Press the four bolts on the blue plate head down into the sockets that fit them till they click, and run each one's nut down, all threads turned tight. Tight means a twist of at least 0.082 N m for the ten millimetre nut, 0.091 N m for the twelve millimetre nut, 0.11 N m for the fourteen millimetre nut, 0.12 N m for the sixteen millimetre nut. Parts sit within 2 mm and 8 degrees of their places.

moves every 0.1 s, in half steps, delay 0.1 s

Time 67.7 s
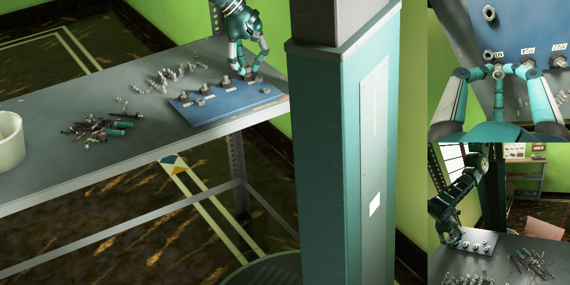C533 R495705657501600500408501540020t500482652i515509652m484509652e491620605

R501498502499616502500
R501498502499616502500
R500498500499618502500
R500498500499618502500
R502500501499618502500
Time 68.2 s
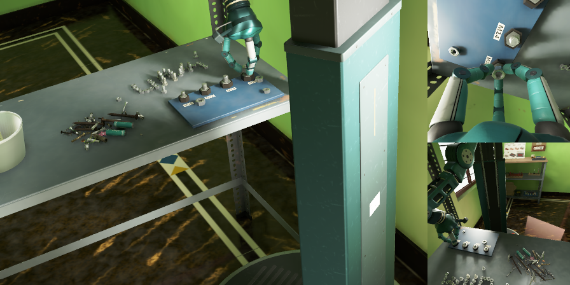C533 R495705657501600500488500599020t500482652i516509652m484509652e496611619

R502500501502618501500
R500500500502618501500
R500500500502618501500
R502500501501618502500
R502500501503618503500
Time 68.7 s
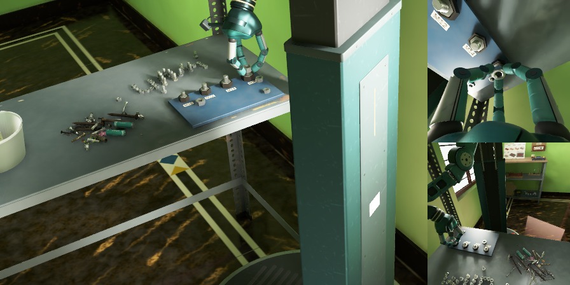C533 R495705657501600499580500561020t500482652i516509652m484509652e503618609

R500500500504618501500
R500500500504620501500
R500500500502620501500
R500498500502614501500t500505498i494497497m506497497
R500498500504608501500t500501500i499500500m501500500
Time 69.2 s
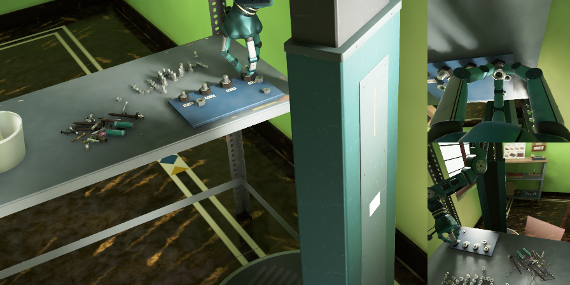C533 R495705657501600498593499462020t500482652i516509652m484509652e503627589

R500498500504566501500t500499500i501500500m499500500
R500500500502486501500t500498500i501501500m499501500
R500500500502422499500i502501500m498501500
R501500502502394501500t500498500m497502500
R499500502499386502500t500495500i504503500m495503500
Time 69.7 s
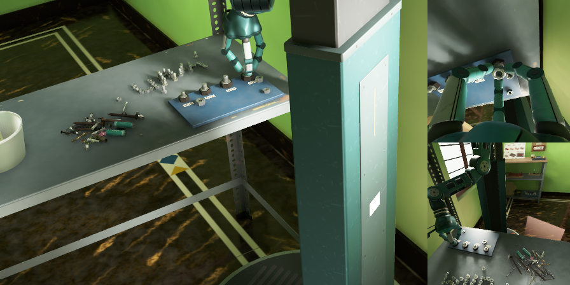C533 R495705657501600500598499480026t500479652i518511652m482510652e503626591

R499498502499384502500t500494500
R499498502500384500500
R499498502500384500500t500498500i502501500
R498498499498384499500
R498498499498384501500t500501500
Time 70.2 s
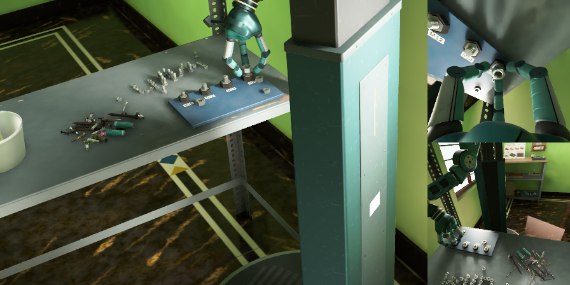C533 R495705657501600500567499574035t500473652i522513652m478513652e503617611

R498500501498384501500
R498500501500386500500
R498498499500384500500
R499500498500384500500
R500500500500384500500
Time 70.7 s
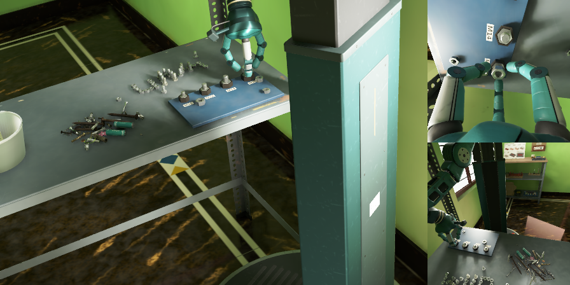C533 R495705657500600500469500595035t500474652i522513652m478513652e495612618

R500500500500384500500
R500500500501384498500
R501500498501384498500
R501500498500384500500
R499500498500386500500
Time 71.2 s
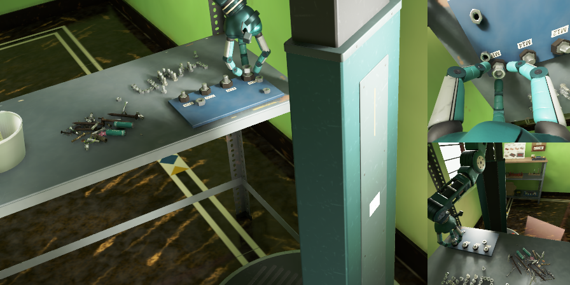C533 R495705657500600500402500522035t500474652i522513652m478513652e491622602

R501500498500384500500
R501500498500384500500
R501500498500384500500
R501500498502384501500
R501500498502390501500t500505500i496498500m503498500
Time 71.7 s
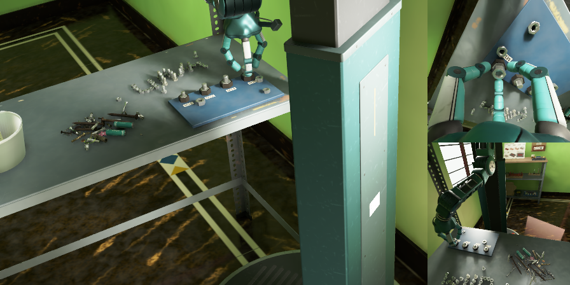C533 R495705657500600499432499426035t500474652i522513652m478513652e496628583

R500500500502402501500i492495500m508495500
R500500500502420501500t500505500i496498500
R502502501500478500500t500505500i496498500m504498500
R502502501500540500500t500505500i501500500m499500500
R500502500500584500500t500502499i496498498m504498498
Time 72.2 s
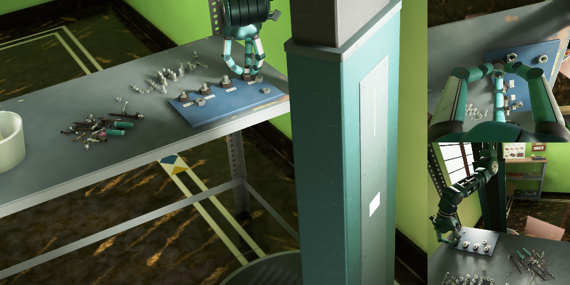C533 R495705657500600500465500406023t500480653i518510653m483510653e498629578

R500502500500604500500t500505497i491495496m510494495
R500500500500614500500t500508496i487493494m513493494
R500500500501616498500t500509495i488493494m513493493
R499500502501618498500t500508496
R500498500500618500500t500508496m512493494
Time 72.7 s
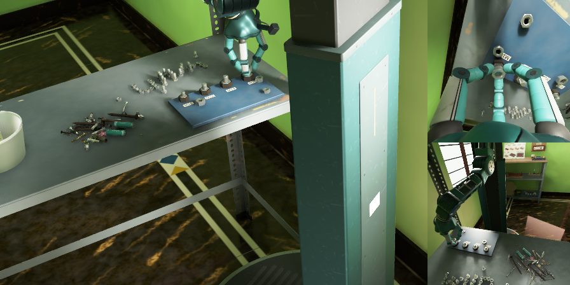C533 R495705657500600500403500478020t500481652i516509652m484509652e493625592

R500498500500618500500i489494495
R502498501498616499500
R502498501498616499500
R500498500500616500500
R500498500500616500500
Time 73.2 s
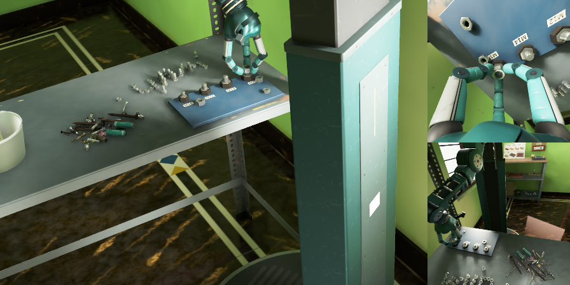C533 R495705657500600500432500573020t500481652i516509652m484509652e492616612

R500498500500616500500
R502498501500616500500
R500498500500616500500
R500498500499616502500
R500500500501616502500
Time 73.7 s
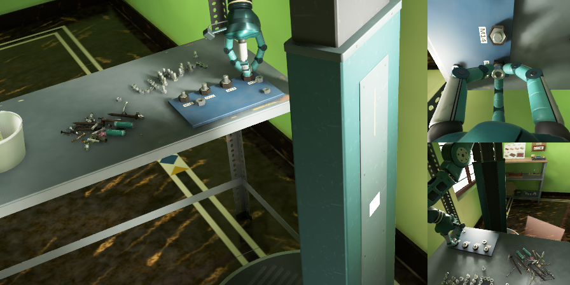C533 R495705657501600500529500596020t500481652i516509652m484509652e500612618

R500500500502616501500
R500498500500616500500
R500500500500616500500
R500500500500616500500
R500498500502616501500
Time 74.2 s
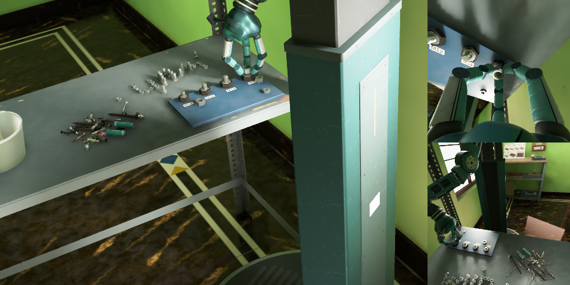C533 R495705657501600499597499523020t500481652i516509652m484509652e504622601

R500500500502616501500t500508497i489495495
R500500500502610501500t500504499i495498498m506497498
R498500499502602501500t500499500i500500501m500500501
R498498499502574501500i501500500m499500500
R498500499500536500500t500498499i501501499m499501499
